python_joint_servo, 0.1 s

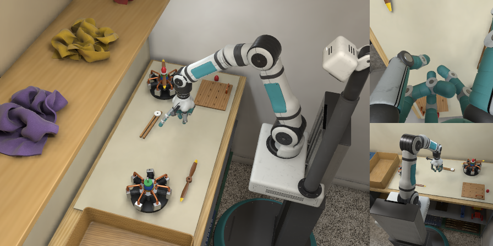R joints 12 19 113 2 48 52, 527 -90 169, -1 2 -100, 43 -90 -3, 21, tips 0 -18 147, 112 -36 129, 11 15 147, -11 15 147, 20 7 93. Torso joints 729. Base. Camera 173 1082 1487, 19 -64 -74, -96 -28 0
arm.servo_j([0.205, 0.339, 1.975, 0.031, 0.842, 0.901])
arm.gripper.move(0.021)
arm.move_thumb(0.000, -0.018, 0.147)
arm.move_index(0.112, -0.036, 0.129)
arm.move_middle(0.011, 0.015, 0.147)
arm.move_ring(-0.011, 0.015, 0.147)
arm.move_little(0.020, 0.007, 0.093)
torso.move(0.729)
base.move(0.000, 0.000, 0.000)

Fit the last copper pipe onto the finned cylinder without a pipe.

arm.servo_j([0.335, 0.334, 1.982, 0.026, 0.843, 0.614])
arm.gripper.move(0.020)
arm.move_thumb(0.000, -0.019, 0.147)
arm.move_index(0.111, -0.036, 0.129)
arm.move_ring(-0.010, 0.015, 0.147)
arm.move_little(0.020, 0.007, 0.094)
